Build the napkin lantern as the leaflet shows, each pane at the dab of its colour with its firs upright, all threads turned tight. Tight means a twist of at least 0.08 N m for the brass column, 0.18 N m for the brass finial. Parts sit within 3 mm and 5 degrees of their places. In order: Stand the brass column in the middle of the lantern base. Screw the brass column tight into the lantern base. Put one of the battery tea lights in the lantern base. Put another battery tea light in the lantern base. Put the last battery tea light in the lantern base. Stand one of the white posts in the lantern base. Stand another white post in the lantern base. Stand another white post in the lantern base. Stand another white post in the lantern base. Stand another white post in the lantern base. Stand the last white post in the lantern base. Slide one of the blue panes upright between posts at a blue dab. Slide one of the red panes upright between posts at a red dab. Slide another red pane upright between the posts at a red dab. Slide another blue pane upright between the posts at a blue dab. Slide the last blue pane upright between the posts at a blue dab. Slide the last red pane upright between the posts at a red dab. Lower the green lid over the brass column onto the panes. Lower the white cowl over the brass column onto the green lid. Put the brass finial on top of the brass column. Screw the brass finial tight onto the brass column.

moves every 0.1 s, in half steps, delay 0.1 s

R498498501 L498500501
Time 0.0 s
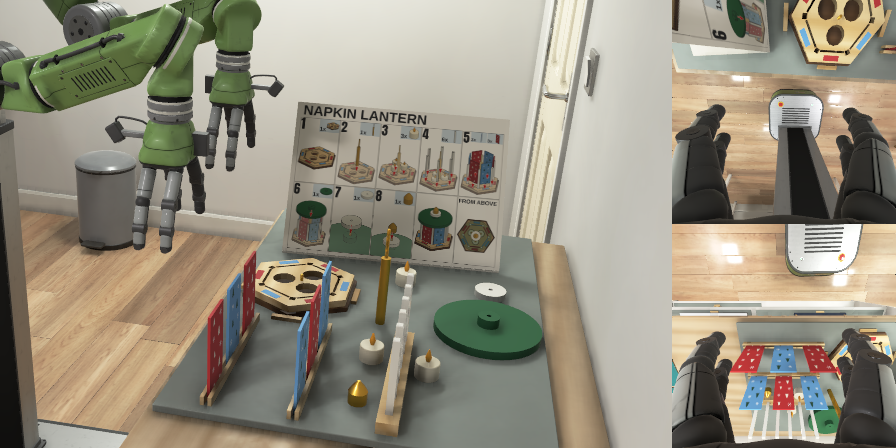C522 R443608515500600500516500599126t518426647i518574647m482574647r482426647e373566539 L455608604500600500484500401126t518574647i518426647m482426647r482574647e387562637

R503500496t500506500i500494500m500494500r500506500 L497500504
R509504488t500512500i500489500m500489500r500511500 L496498509500498500500
R519508476t500511500i500489500m500489500r500511500 L495498516500494500500
R528510464t500509499i500489499m500489499r500510499 L495500525500492500500
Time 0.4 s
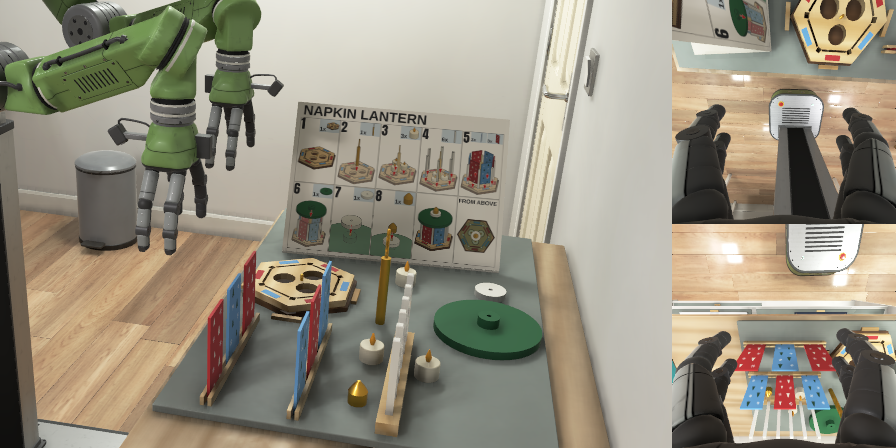C522 R446609512500600500516500599110t518437647i518563647m482563647r482437647e376567538 L454608606500600500486500401126t518574647i518426647m482426647r482574647e386562637

R528508467t500506500i500489500m500489500r500511500 L492500532500490500500
R518506479t500505500i500489500m500489500r500511500 L490500537500488500500
R508502489t500505500i500488500m500488500r500512500 L489498538500488500500
Rt500507500i500489500m500489500r500511500 L487498539500486500500
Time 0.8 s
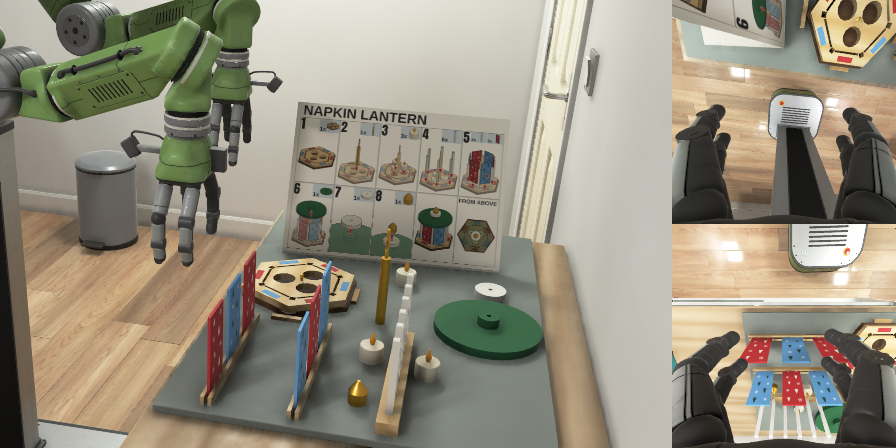C522 R451610507499600500516500599092t518443647i518552647m482552647r482448647e381567536 L453608612500600500494500400126t518574647i518426647m482426647r482574647e383562639

Rt500508500i500489500m500489500r500511500 L488500536502488499500
Rt500509500i500488500m500488500r500512500 L488500532502490499500
Rt500509500i500488500m500488500r500512500 L490500524500492500500
Rt500509500i500488500m500488500r500512500 L493500517500494500500
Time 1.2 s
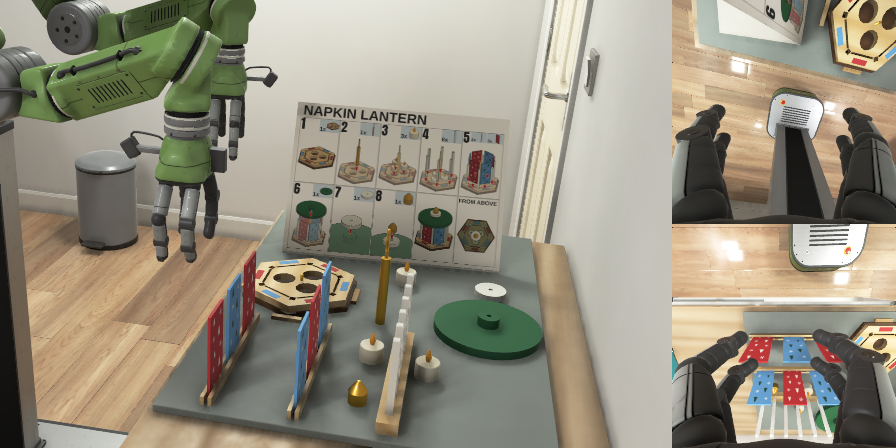C522 R450610507500600500516500599065t518455647i518536647m482536647r482463647e382567536 L451608620500600499503499400126t518574647i518426647m482426647r482574647e378562640

Rt500508500i500488500m500488500r500512500
Rt500511500i500489500m500489500r500511500 L497498504
Rt500512500i500494500m500494500r500506500
Rt500512500i500496500m500496500r500504500
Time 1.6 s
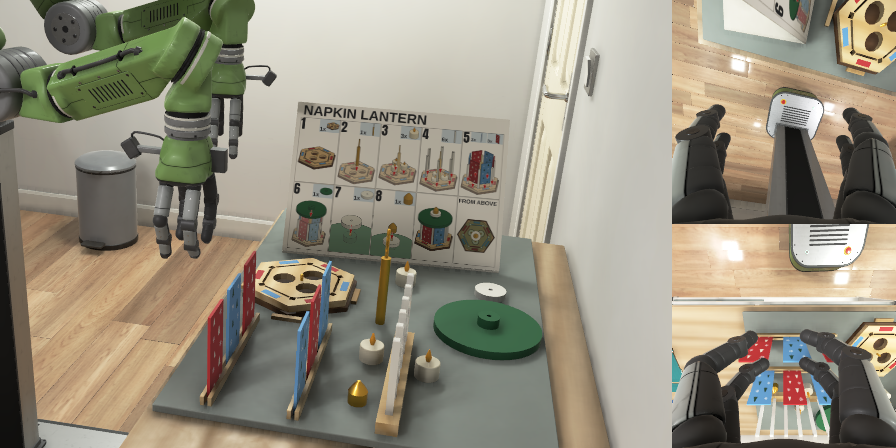C522 R451610507500600500516500599040t518468647i518524647m482524647r482476647e382567536 L450608621500600500504500400126t518574647i518426647m482426647r482574647e377562640

Rt500502499i500497499m500497499r500503499
Rt500508497i500485495m500485495r500516495
Rt500503500i500499500m500499500r500501500
R496498502i500503501m500503501
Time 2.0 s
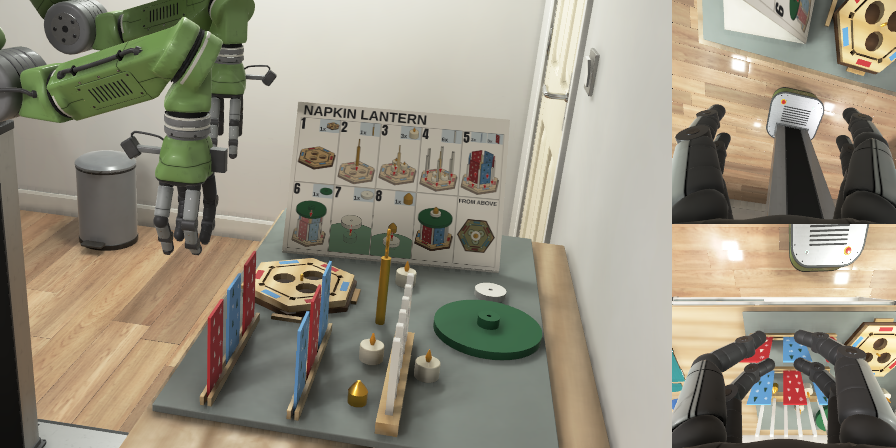C522 R450610507500600500516500599022t518476645i518515644m482515644r482485644e382567536 L450608621500600500504500400126t518574647i518426647m482426647r482574647e377562640

Rt500502501
hold
hold
B500500501
B501497507
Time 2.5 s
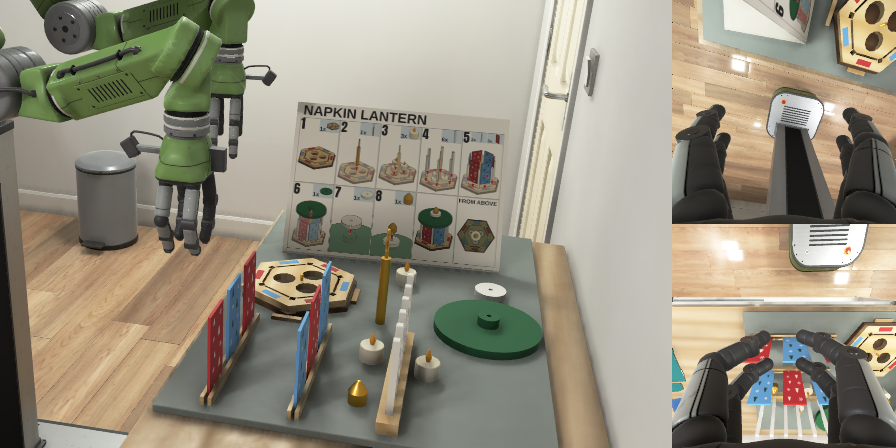C522 R450610507500600500516500599027t518478646i518522646m482522646r482479647e381567536 L450608621500600500504500400126t518574647i518426647m482426647r482574647e377562640

B503492519
B505487533
L498498496 B507483544
B509479554
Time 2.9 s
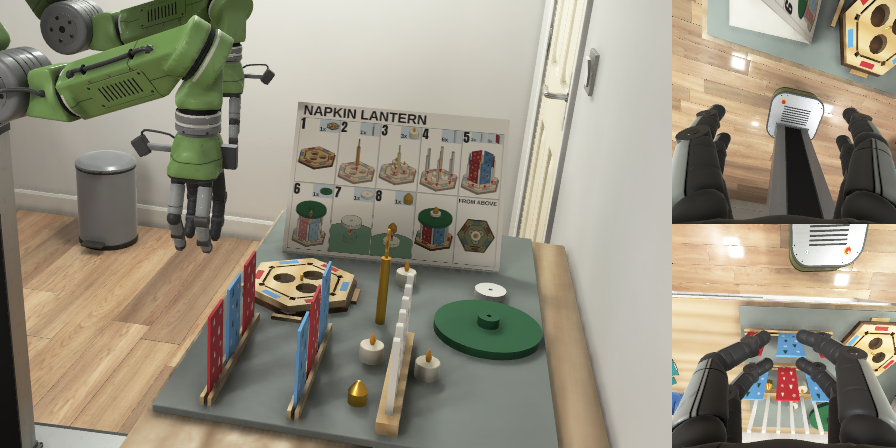C522 R457610511500600500509500600027t518478646i518522646m482522646r482479647e388567533 L449608624500600500511500401126t518574647i518426647m482426647r482574647e374562636

B511476563
B513474570
B514472574
B513471576
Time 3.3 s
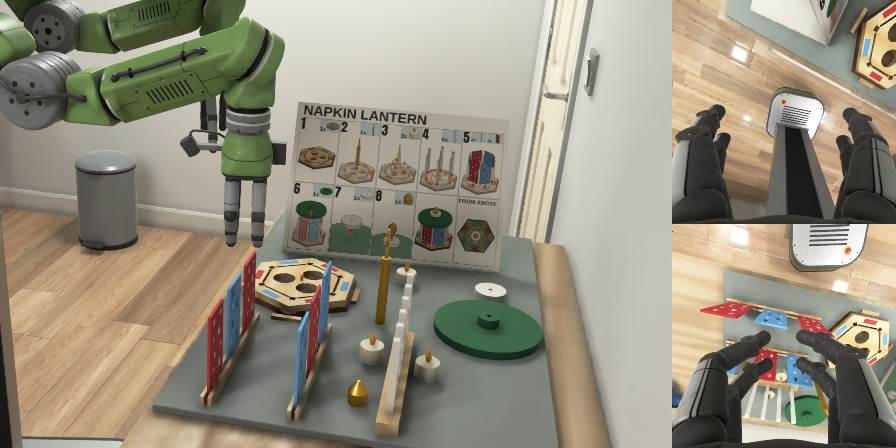C522 R472610518500600500492500600027t518478646i518522646m482522646r482479647e399567529 L445607628500600500527500404126t518574647i518426647m482426647r482574647e370562630

B513472576
B513473573
B512474568
B511476562
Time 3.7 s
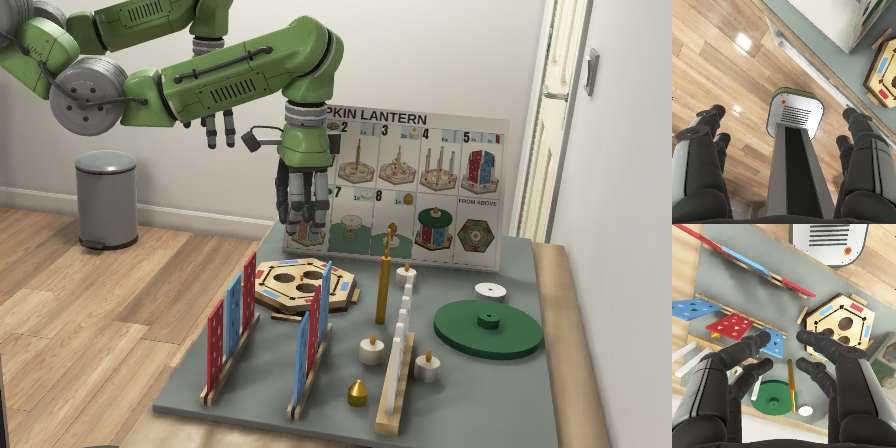C522 R490610532500600500470500595027t518478646i518522646m482522646r482479647e416567527 L439607634500600500548500412126t518574647i518426647m482426647r482574647e366562619

B509480554
B507484543
B505488531
L495500503500498500500 B503493518
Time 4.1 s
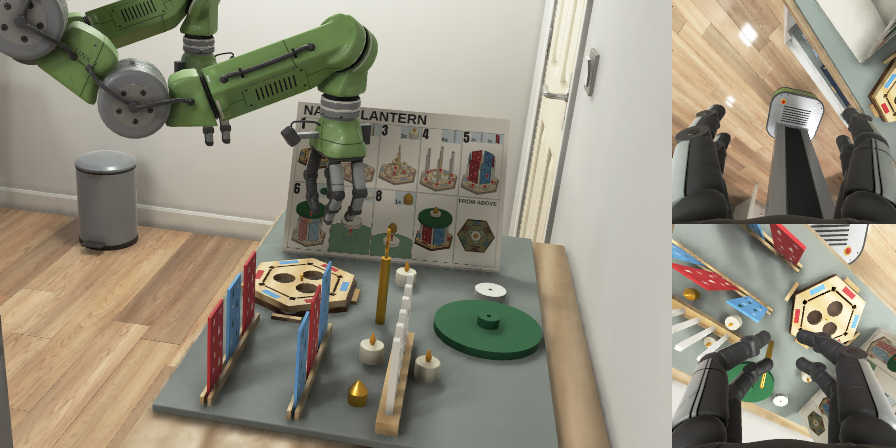C522 R502611547500600500453500588027t518478646i518522646m482522646r482479647e431567528 L434608637500600500563500422126t518574647i518426647m482426647r482574647e364562609

L496500501
R496498501 L496500501500500500500
hold
hold
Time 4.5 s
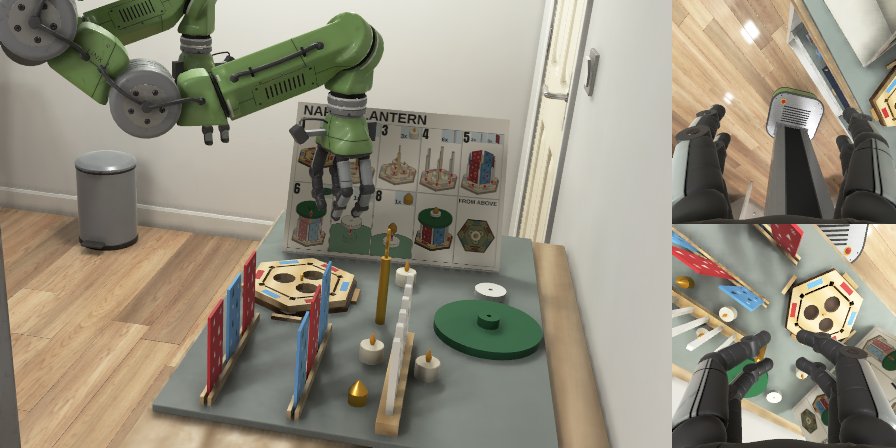C522 R503610549500600500452500588027t518478646i518522646m482522646r482479647e431567529 L433608638500600500565500424126t518574647i518426647m482426647r482574647e364562608

hold
hold
E496501
E477507
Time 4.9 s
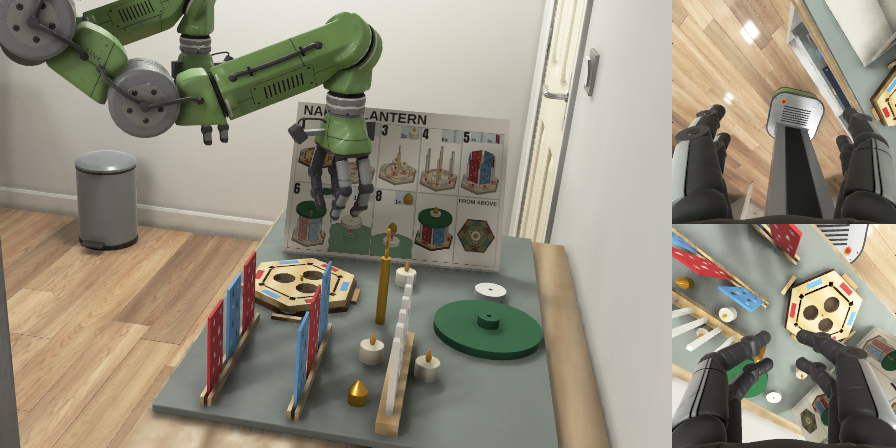C522 R503610549500600500452500588027t518478646i518522646m482522646r482479647e431567529 L433608638500600500565500424126t518574647i518426647m482426647r482574647e364562608

E450514
E429520
E427521
E447515
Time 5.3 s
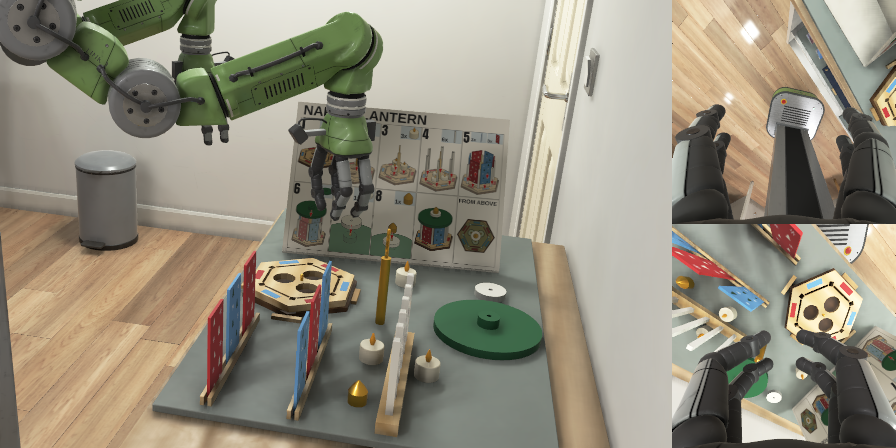C522 R503610549500600500452500588027t518478646i518522646m482522646r482479647e431567529 L433608638500600500565500424126t518574647i518426647m482426647r482574647e364562608

hold
hold
hold
hold
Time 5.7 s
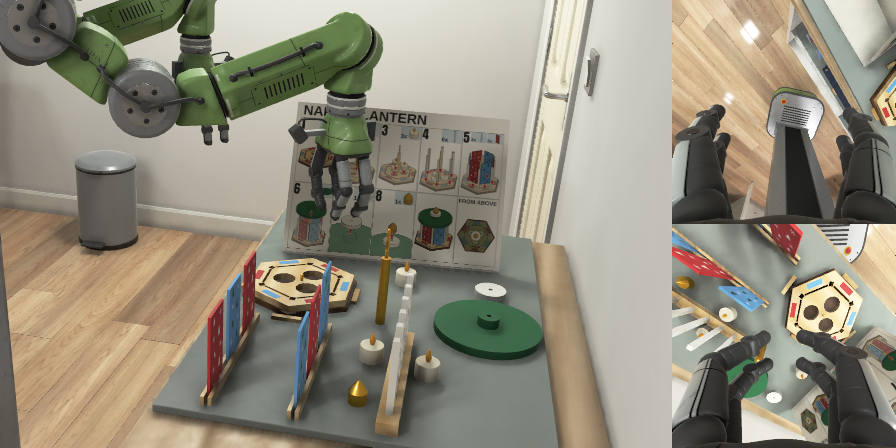C522 R503610549500600500452500588027t518478646i518522646m482522646r482479647e431567529 L433608638500600500565500424126t518574647i518426647m482426647r482574647e364562608

hold
hold
R506498497
R514498498
R530498495
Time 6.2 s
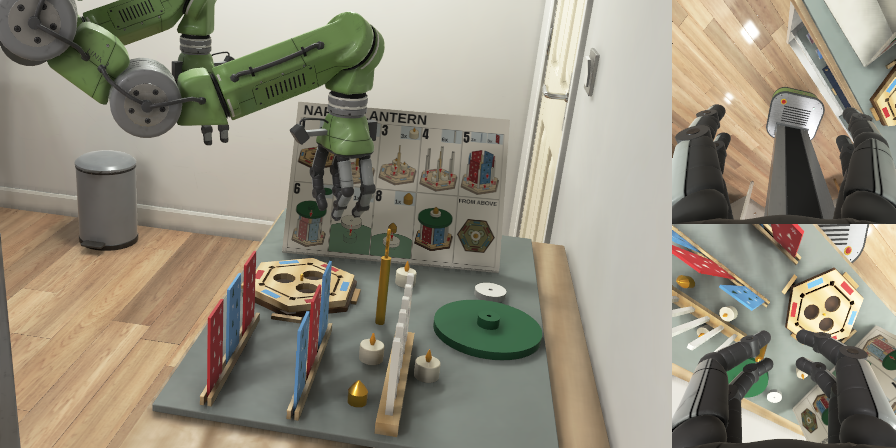C522 R505610548500600500452500588027t518478646i518522646m482522646r482479647e433567529 L433608638500600500565500424126t518574647i518426647m482426647r482574647e364562608

R545498492
R557498492500498500500
R562502493
R562506493
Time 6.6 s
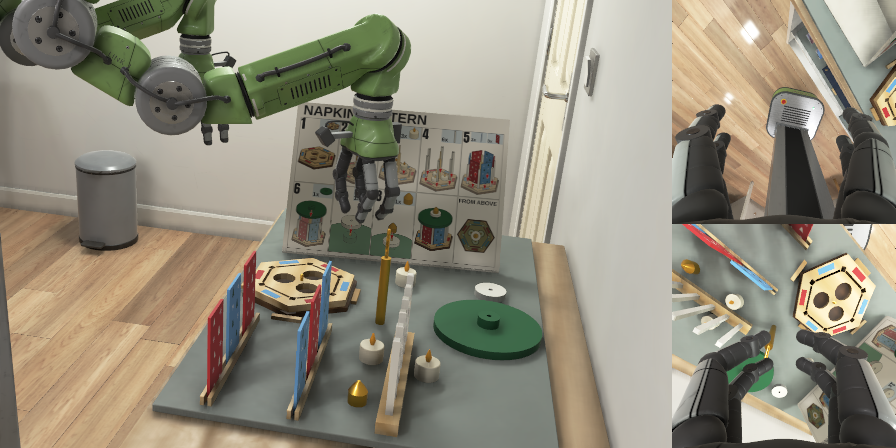C522 R517611547499600500451499587027t518478646i518522646m482522646r482479647e444565531 L433608638500600500565500424126t518574647i518426647m482426647r482574647e364562608

R556510496
R546516498
R535524500
R519534503
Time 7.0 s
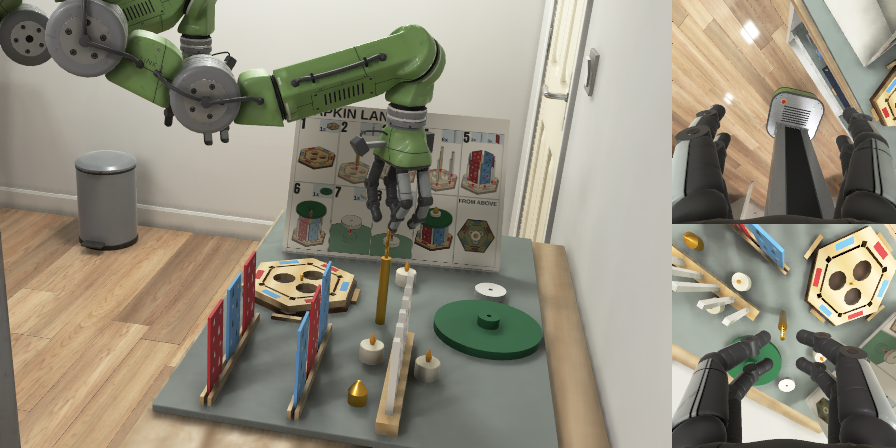C522 R527615546499600500451499587027t518478646i518522646m482522646r482478647e453565532 L433608638500600500565500424126t518574647i518426647m482426647r482574647e364562608

R507542503
R496552503
R490558502
R492550499
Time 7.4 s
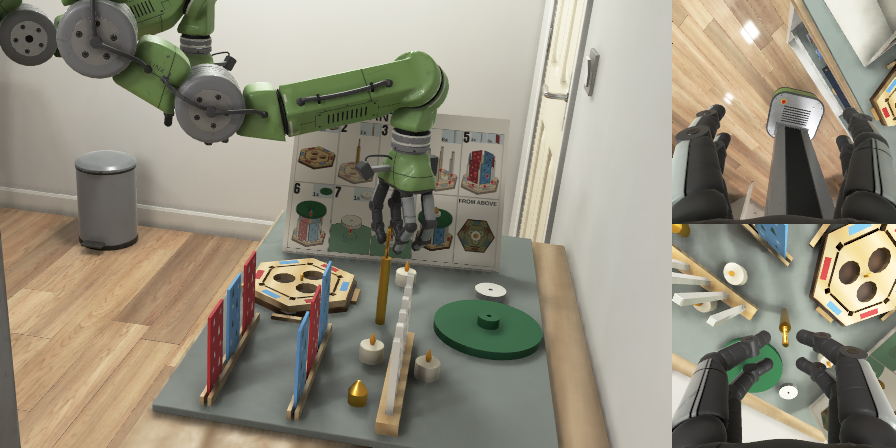C522 R528626547499600500451500587027t518478646i518522646m482522646r482478647e453569532 L433608638500600500565500424126t518574647i518426647m482426647r482574647e364562608

R496536499
R498518498
hold
hold
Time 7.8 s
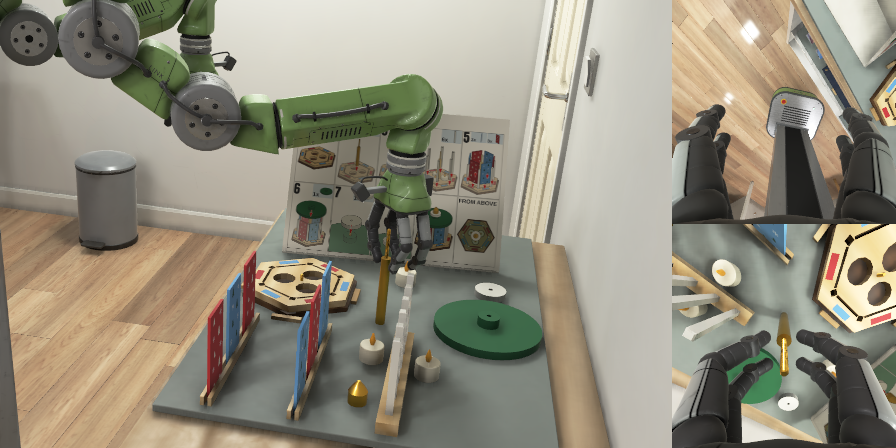C522 R527631547499600500451500587027t518478646i518522646m482522646r482478647e452571532 L433608638500600500565500424126t518574647i518426647m482426647r482574647e364562608

R498498500
Rt500502500i500498500m500498500r500503500
R500506502t500504500i500495500m500495500r500505500
R500512502r500505500
Rt500504500i500495500m500495500r500505500
Rt500504500i500495500m500495500r500505500
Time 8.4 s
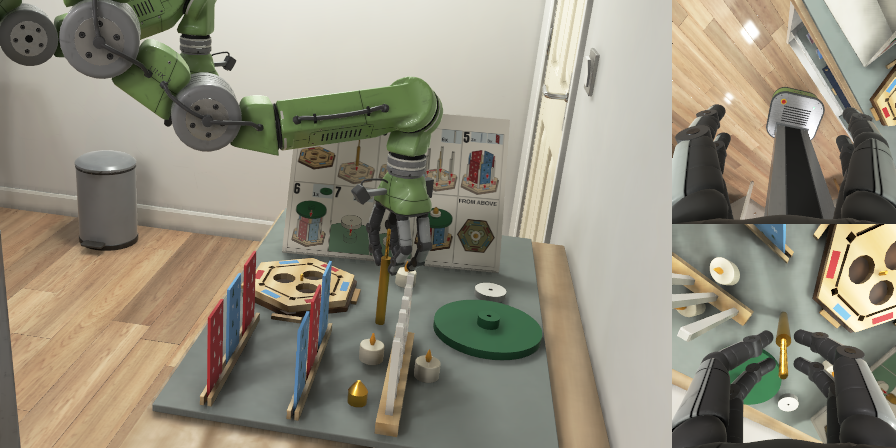C522 R528633547499600500451500587020t518482646i518518646m482518646r482483647e452572532 L433608638500600500565500424126t518574647i518426647m482426647r482574647e364562608

Rt500504500i500495500m500495500r500505500
Rt500504500i500495500m500495500r500505500
Rt500499500i500500499m500495500r500505500
Rm500495500r500505500
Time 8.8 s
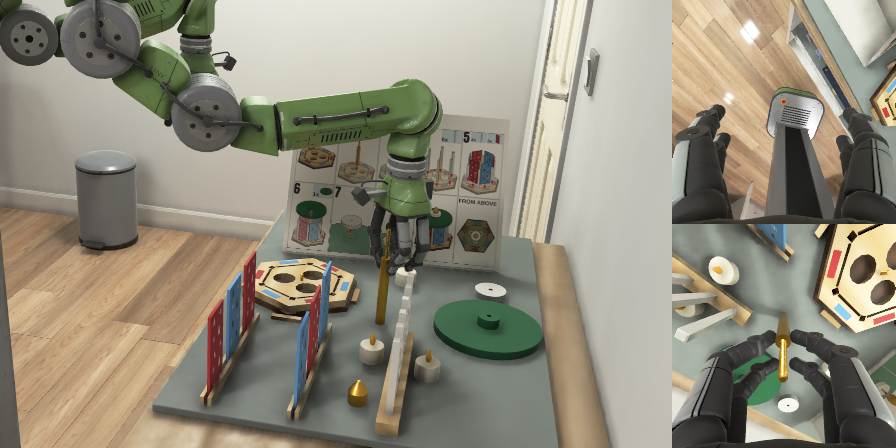C522 R528633547499600500451500587013t518485647i518514647m482513647r482488647e452572532 L433608638500600500565500424126t518574647i518426647m482426647r482574647e364562608

Rm500495500r500505500
Rm500495500r500505500
Rt500501500m500499499r500502499
Rt500507498i500491498m500491496r500509496
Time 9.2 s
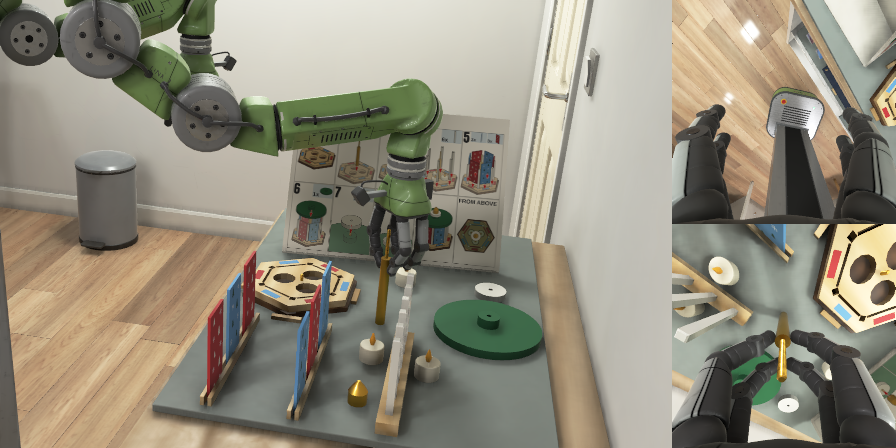C522 R528633547499600500451500587015t518484646i518515646m482507647r482493647e452572532 L433608638500600500565500424126t518574647i518426647m482426647r482574647e364562608

Rt500502501i500499501m500497500r500503500
Rt500501500i500499500m500498499r500502499
R500488498t500506497i500492496m500491495r500510495
R500474498t500512494i500483492m500482490r500518490
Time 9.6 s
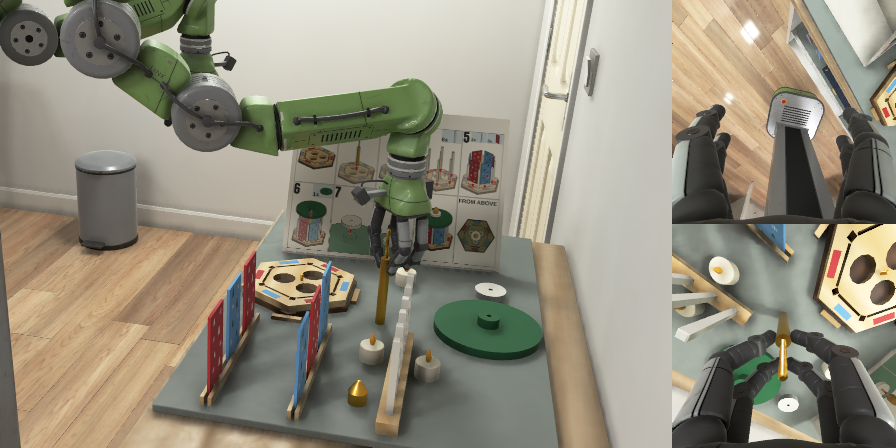C522 R528632547499600500451500587012t518485646i518514646m482507646r482494646e453571532 L433608638500600500565500424126t518574647i518426647m482426647r482574647e364562608

R496462503500496498500t500514494i500480491m500480489r500521489
R487458508500490500500r500520489
R471462519500482500500m500480490r500520489
R455470532500474500500
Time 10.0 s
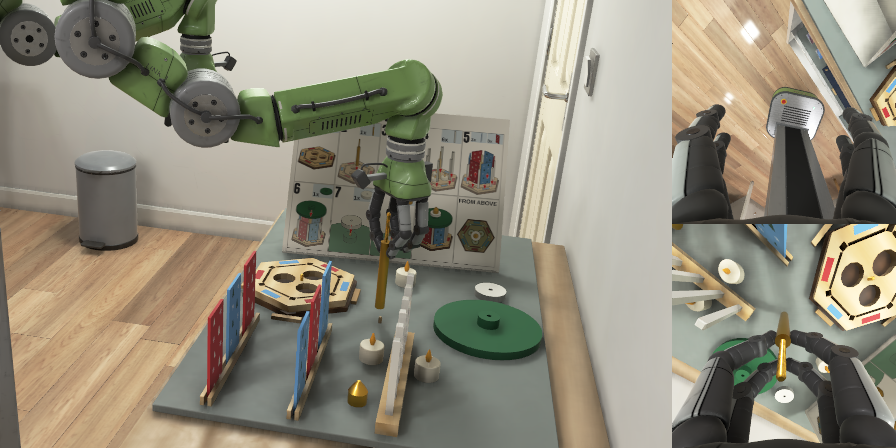C522 R525624549500600500445500583010t518487646i518513645m482506646r482496646e450570532 L433608638500600500565500424126t518574647i518426647m482426647r482574647e364562608

R441480543500468500500
R432486549500466500500
R426490554500464502500
R425494556500462502500
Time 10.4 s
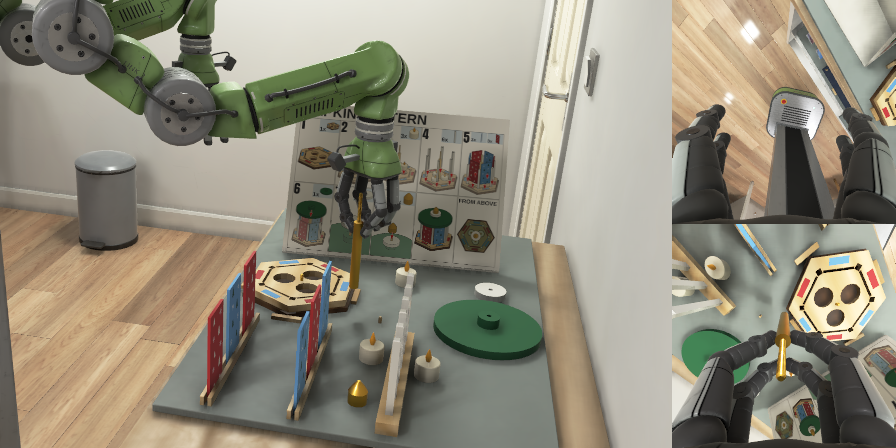C522 R512621559501600500425500567010t518487646i518513645m482506646r482495646e440570533 L433608638500600500565500424126t518574647i518426647m482426647r482574647e364562608

R426498554500464502500
R428500552500466502500
R437500544500470500500
R448500536500474500500
